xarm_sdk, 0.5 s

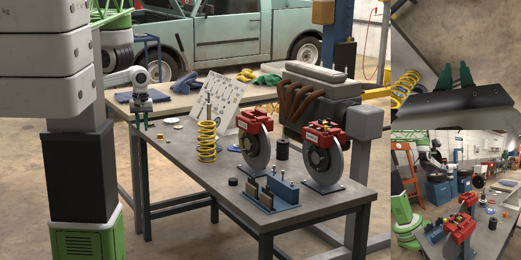R 595 -27 981, 0 1 -100, -25 97 1, 22. Base. Camera -1431 -501 1665, 94 11 -32, 11 -99 -2
arm.set_servo_cartesian([595.3, -27.2, 980.5, 179.6, -0.1, -165.4])
arm.set_gripper_position(200)
base.move(0.0, 0.0, 0.0)

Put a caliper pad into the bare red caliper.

arm.set_servo_cartesian([576.1, -176.0, 1002.3, 180.1, -0.1, -158.7])
base.move(-0.1, -0.1, 0.0)
